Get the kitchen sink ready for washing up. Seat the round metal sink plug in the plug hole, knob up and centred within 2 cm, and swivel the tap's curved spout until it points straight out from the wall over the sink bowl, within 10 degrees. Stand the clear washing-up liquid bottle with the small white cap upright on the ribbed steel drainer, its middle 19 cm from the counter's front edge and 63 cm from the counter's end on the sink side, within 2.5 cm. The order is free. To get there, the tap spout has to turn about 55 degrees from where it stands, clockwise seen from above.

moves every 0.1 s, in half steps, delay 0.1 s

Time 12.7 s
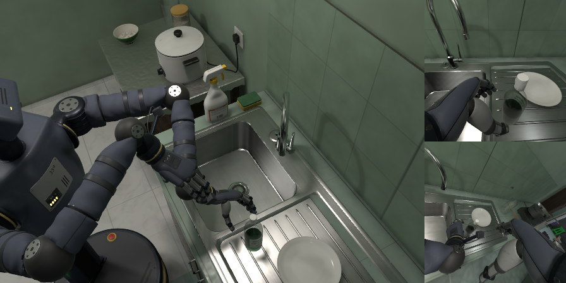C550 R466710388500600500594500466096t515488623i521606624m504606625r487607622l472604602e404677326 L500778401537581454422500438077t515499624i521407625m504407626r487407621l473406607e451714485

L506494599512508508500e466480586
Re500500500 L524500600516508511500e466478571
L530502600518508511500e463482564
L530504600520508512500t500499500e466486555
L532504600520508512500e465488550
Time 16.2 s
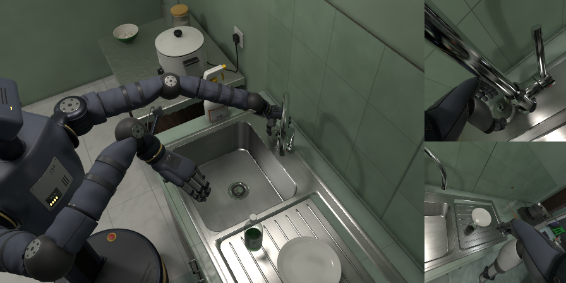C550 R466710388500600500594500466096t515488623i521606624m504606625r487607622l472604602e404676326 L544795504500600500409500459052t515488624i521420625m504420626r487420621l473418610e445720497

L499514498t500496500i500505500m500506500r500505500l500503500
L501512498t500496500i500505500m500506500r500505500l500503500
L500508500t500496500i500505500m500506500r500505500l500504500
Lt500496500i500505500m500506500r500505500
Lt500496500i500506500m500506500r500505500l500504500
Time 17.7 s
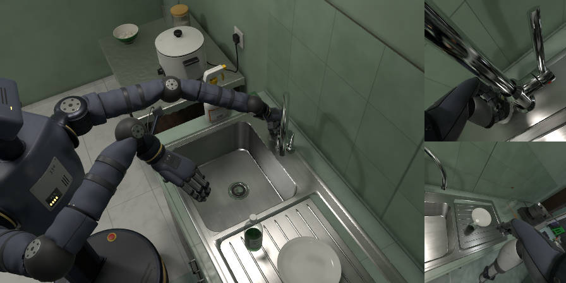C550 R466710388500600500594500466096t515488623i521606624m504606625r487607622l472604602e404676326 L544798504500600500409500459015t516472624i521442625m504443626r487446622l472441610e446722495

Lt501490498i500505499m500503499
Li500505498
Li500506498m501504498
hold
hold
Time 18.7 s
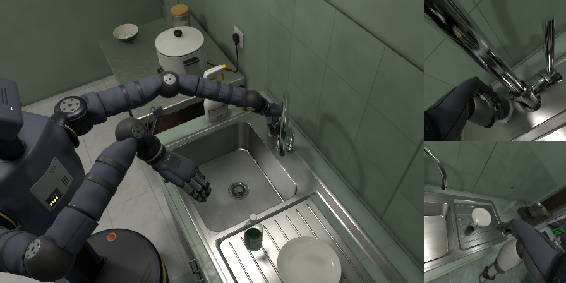C550 R466710388500600500594500466096t515488623i521606624m504606625r487607622l472604602e404676326 L542793507500600500409500459013t515470624i522442626m504443625r487448622l472446610e443718501

L437488445500504500500e461458551
L433498427500506500500t501489497i499507498
L434502423500506500500t501487496i499508497m500505498
L434508425499506502500
L436512426499506502500t502487496
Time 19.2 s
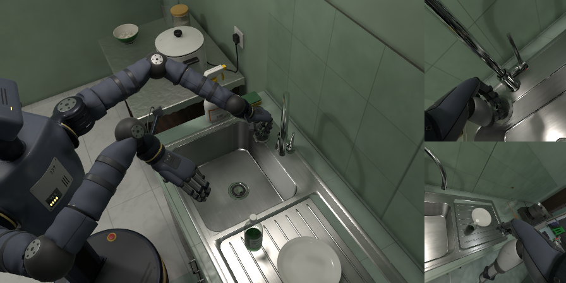C550 R466710388500600500594500466096t515488623i521606624m504606625r487607622l472604602e404677326 L526789494501600501407501463013t515470624i521442626m504443625r487448622l472446610e434709514

L437524428499506502500e495498505
L440540433499506502500
L448556442499508502500
Re500498500 L455572452499508502500t501492498i499506498m500504499e509536490
L467584464500506500500
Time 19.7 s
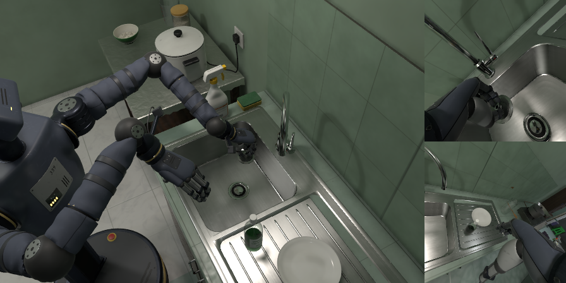C550 R466710388500600500594500466096t515488623i521606624m504606625r487607622l472604602e404677326 L509798475500600501405501469012t516470624i521442626m504443626r487448622l472446610e433711516

L475592477500506500500
L482594484500506500500
L487592488500506500500t501490498i500507498m501504498e519542468
L490584491t501488497i500508497e517538467
L491572493498504499500t501487496e511536474
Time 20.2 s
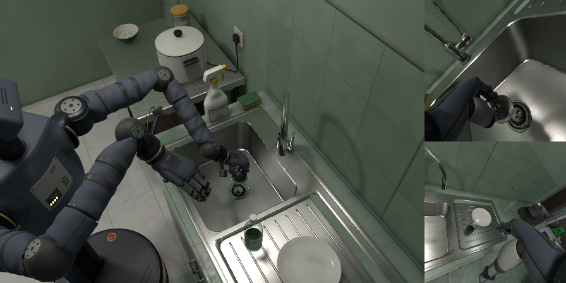C550 R466710388500600500594500466096t515488623i521606624m504606625r487607622l472604602e404676326 L502823468500600501403500475013t516470624i521442626m504443626r487448622l472446610e437723509

L491554495i499508497
L495538496500502500500
L499520498t501490498i499507498
Lt501492498i499506498
Lm500504498
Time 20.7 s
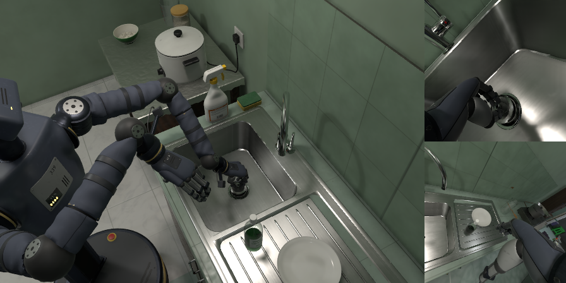C550 R466710388500600500594500466096t515488623i521606624m504606625r487607622l472604602e404676326 L501837467500600500403500477013t516470624i521442625m504443626r487448622l472446610e439731504

hold
hold
L499504498
L499512498
L501514498
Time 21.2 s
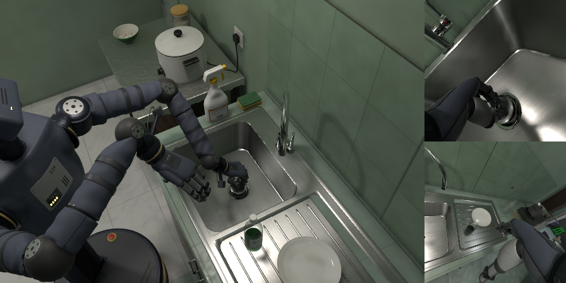C550 R466710388500600500594500466096t515488623i521606624m504606625r487607622l472604602e404676326 L501838467500600500403500477013t516471624i521442625m504443626r487448622l472446610e440732503

L501514498501500498500
L501512498
L498512499
hold
L500502500
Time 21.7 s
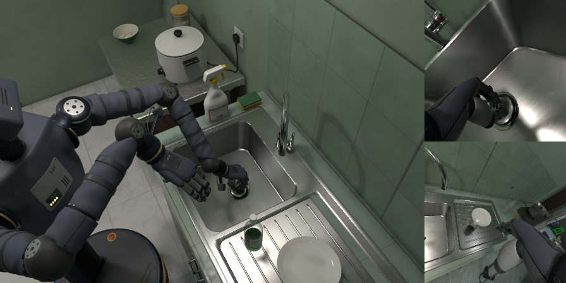C550 R466710388500600500594500466096t515488623i521606624m504606625r487607622l472604602e404676326 L500841467500600500403500477013t516471624i521442625m504443626r487448622l472446610e440734501

hold
hold
Lt500493499i500504499m500502499
L500498500500498500500t500498500i500501500m500501500
Lt500501500i500499500m500499500r500499500l500499500
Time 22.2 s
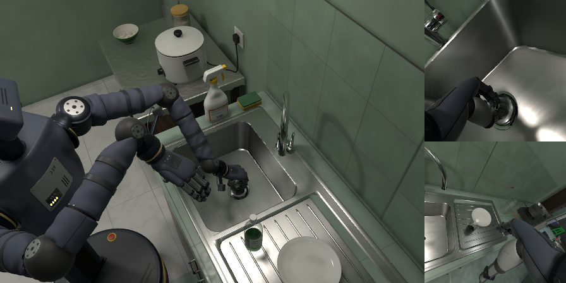C550 R466710388500600500594500466096t515488623i521606624m504606625r487607622l472604602e404676326 L501842467500600500403501477013t515471624i521442625m504443626r487448622l472446610e440734501

L501500498500498500500t500502500i500498500m500498500r500497500l500497500
L501500498500498500500t500503500i500497500m500497500r500496500l500496500
L500496500498498499500t500504500i500496500m500496500r500495500l500495500
L498476501494496498500t500510500i500487500m500486500r500486500l500482500
L498452501491494495500t500517500i500480500m500480500r500474500l501480501e489468530
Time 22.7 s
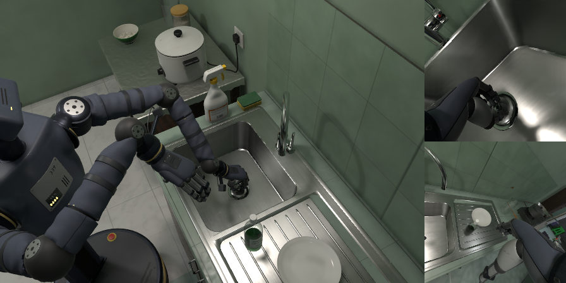C550 R466710388500600500594500466096t515488623i521606624m504606625r487607622l472604602e404676326 L501841467501600500403501475021t515475625i521438626m504439626r487444621l472441610e440734501

L499430504488492492500t500515500i500481500r500477500l499480500
L501416504486492492500t500508499m500488499r500485500l501486499
L503404503482490491500r500494500l500492499
L507400504480490490500r500497500
L512400503480490490500e462460546
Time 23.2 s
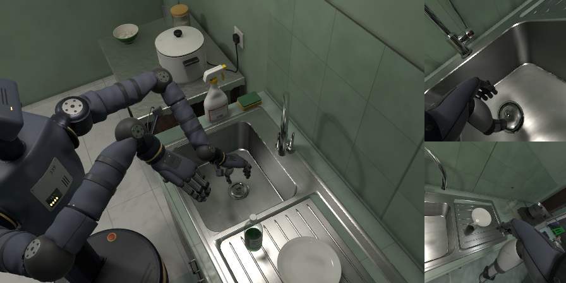C550 R466710388500600500594500466096t515488623i521606624m504606625r487607622l472604602e404677326 L501818467509599486406504466060t515491624i521416626m503416625r487416622l472414609e431722516

L513400504479488492500e467464536
L518400503480488490500e466470534
L520400502480490490500e467476530
L522400502480490490500e470480525
L527402501478490490500e476482520
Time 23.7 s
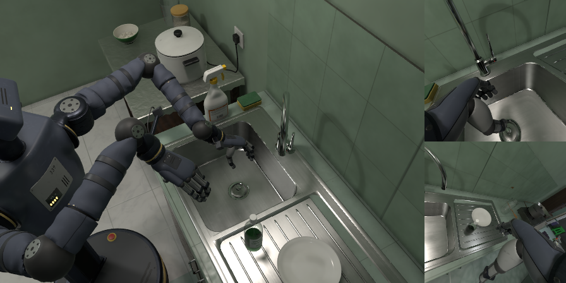C550 R466710388500600500594500466096t515488623i521606624m504606625r487607622l472604602e404676326 L507790467521593469411505456060t515491624i521416626m503416625r487415622l472414609e422715525

L529402500478490490500
L530402498480488490500
L531406494480488490500
L535408487479488488500
L540414476479488488500
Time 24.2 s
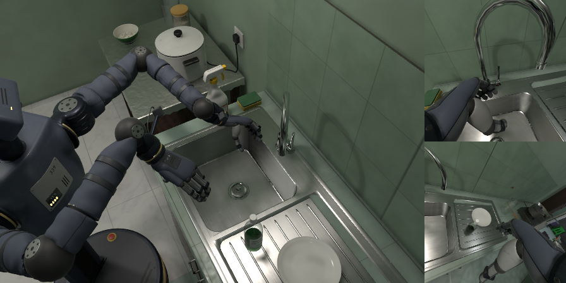C550 R466710388500600500594500466096t515488623i521606624m504606625r487607622l472604602e404676326 L514765466532583455416504446060t515491624i521416626m503416625r487415622l472414609e419712528

L545422465480488490500
L545440457482490491500e538482469
L543460452484492491500e538484469
L535472458488494492500
L525482470491494495500
